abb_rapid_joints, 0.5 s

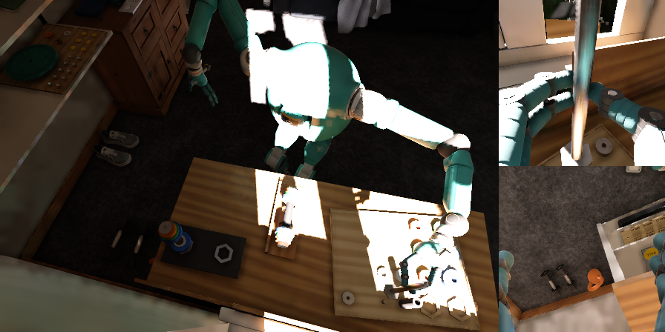R joints 88 146 -77 144 109 -68 -72, 225 -435 190, -1 -1 -100, 0 100 -1, 126, tips 0 -75 146, 12 74 147, -12 74 147. L joints -15 75 41 93 136 -22 34, 521 607 276, 97 -14 -18, -15 -99 1, 10, tips 0 13 145, 12 -13 146, -12 -14 146. Torso joints 403. Base. Camera 833 299 1181, -37 -30 -88, -56 82 -4
T_ROB_R: MoveAbsJ [87.8,146.5,-76.8,143.7,109.1,-68.3,-72.4], vmax, fine, tool0;
T_ROB_R: g_MoveTo 126.1;
T_ROB_R: Set_thumb [0.0,-74.9,145.6];
T_ROB_R: Set_index [11.5,73.7,146.7];
T_ROB_R: Set_middle [-11.5,73.7,146.7];
T_ROB_L: MoveAbsJ [-15.3,75.3,40.7,93.3,136.4,-22.2,33.8], vmax, fine, tool0;
T_ROB_L: g_MoveTo 9.6;
T_ROB_L: Set_thumb [0.0,13.3,144.9];
T_ROB_L: Set_index [11.5,-13.1,146.5];
T_ROB_L: Set_middle [-11.5,-13.7,146.1];
Set_torso [402.7];
Set_base [0.0,0.0,0.0];

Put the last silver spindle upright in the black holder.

T_ROB_R: MoveAbsJ [87.7,146.5,-77.0,143.7,109.1,-68.1,-72.5], vmax, fine, tool0;
T_ROB_R: Set_index [11.5,73.6,146.8];
T_ROB_R: Set_middle [-11.5,73.6,146.8];
T_ROB_L: MoveAbsJ [-2.5,81.7,24.6,99.4,139.4,-17.0,32.5], vmax, fine, tool0;
T_ROB_L: g_MoveTo 0.0;
T_ROB_L: Set_thumb [0.0,-6.7,134.9];
T_ROB_L: Set_index [11.5,3.6,139.6];
T_ROB_L: Set_middle [-11.5,1.4,140.1];
